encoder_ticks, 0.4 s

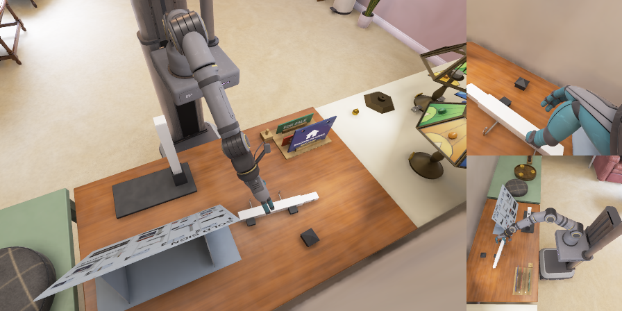R joints 14 58 13 74 19 11 -10, 671 0 820, 6 32 -94, 98 -21 -1, 50, tips 13 8 104, 18 71 105, 3 71 105. Torso joints 538. Base. Camera 874 -246 1515, -47 28 -84, 48 88 2
2208,2709,2192,2885,2267,2177,1935,50,13,8,104,18,71,105,3,71,105,538,0,0,2048

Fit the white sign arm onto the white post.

2254,2784,2271,2833,2275,2161,1898,50,13,8,104,18,71,105,3,71,105,538,0,0,2048
